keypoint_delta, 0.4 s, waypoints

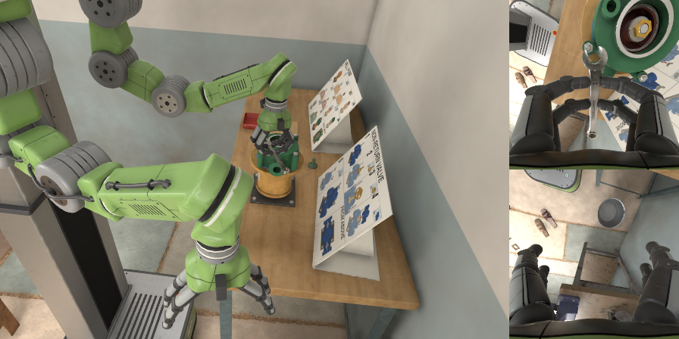R -33 529 299, 0 100 -1, 99 0 17, 126, tips 18 -82 142, 18 82 142, -18 82 142, -18 -82 142. L 80 592 835, 0 100 1, 93 -1 35, 10, tips 19 14 130, 18 -12 130, -18 -12 130, -18 12 130. Base. Camera 836, 3 62 78, 100 -5 0

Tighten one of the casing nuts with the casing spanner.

R500500500t500499500i500500500m500500500r500500500 L502511481491501495510501502t500498499i500503498m500503498r500496498
